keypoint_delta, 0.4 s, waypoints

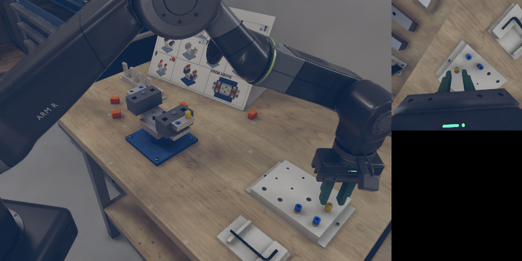R 282 517 415, 0 100 0, -100 0 4, 26. Base. Camera 1386, 0 63 78, 100 1 0

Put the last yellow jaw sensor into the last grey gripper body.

R500521500 B500500500
